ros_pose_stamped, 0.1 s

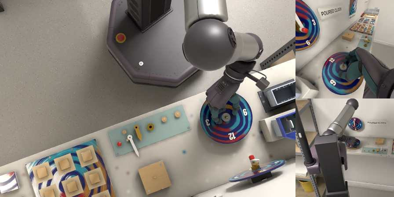R 477 -162 63, 57 -7 -82, -13 -99 0, 23, tips 15 20 124, 16 72 126, 6 43 72, -10 41 62, -21 39 57. Base. Camera 411 -420 1320, -10 8 -99, 61 79 1
pose: {position: {x: 0.4772, y: -0.1625, z: 0.0633}, orientation: {x: 0.951, y: -0.062, z: 0.303, w: 0.019}}
gripper: {position: 0.0232}
thumb: {thumb_x: 0.0154, thumb_y: 0.0197, thumb_z: 0.1244}
index: {index_x: 0.0156, index_y: 0.0725, index_z: 0.1255}
middle: {middle_x: 0.0063, middle_y: 0.0434, middle_z: 0.0716}
ring: {ring_x: -0.0096, ring_y: 0.0409, ring_z: 0.0617}
little: {little_x: -0.0212, little_y: 0.0389, little_z: 0.0566}
base: {forward: 0.0000, left: 0.0000, turn_left: 0.000}

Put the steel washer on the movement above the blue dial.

pose: {position: {x: 0.4746, y: -0.1624, z: 0.0677}, orientation: {x: 0.951, y: -0.062, z: 0.303, w: 0.020}}
gripper: {position: 0.0256}
thumb: {thumb_x: 0.0151, thumb_y: 0.0169, thumb_z: 0.1244}
index: {index_x: 0.0156, index_y: 0.0722, index_z: 0.1255}
middle: {middle_x: 0.0063, middle_y: 0.0436, middle_z: 0.0734}
ring: {ring_x: -0.0096, ring_y: 0.0409, ring_z: 0.0633}
little: {little_x: -0.0213, little_y: 0.0389, little_z: 0.0586}
